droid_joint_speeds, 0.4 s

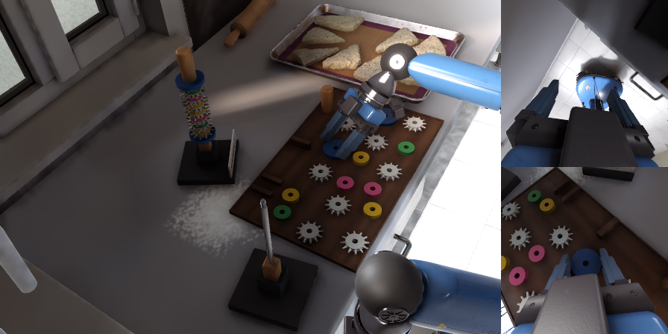R joints 19 2 95 34 -71 -55, 555 -257 29, 57 36 -74, 53 -85 0, 57. L joints 6 11 104 0 -115 -6, 488 257 82, 0 0 -100, 0 -100 0, 94. Torso joints 789. Base. Camera 550 561 818, 17 -67 -72, -98 -14 -10

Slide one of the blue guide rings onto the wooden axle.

[-0.08, 0.01, 0.26, -0.08, -0.18, 0.23, 0.50, 0.00, 0.00, 0.00, 0.00, 0.00, 0.00, 0.00, 0.000, 0.000, 0.000, 0.000]
